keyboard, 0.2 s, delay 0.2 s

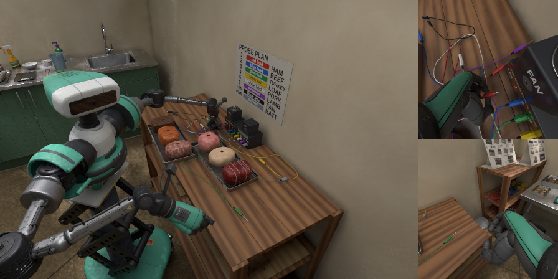R -27 664 514, 30 81 51, 84 3 -54, 11, tips 17 28 106, 17 66 108, 6 44 74, -10 40 66, -21 39 60. L 68 872 1342, 48 85 -21, 49 -46 -74, 0, tips 17 -37 105, 19 -57 108, 6 -44 63, -10 -42 56, -22 -42 51. Base. Camera 905, 0 57 82, 100 0 0

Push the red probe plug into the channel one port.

-
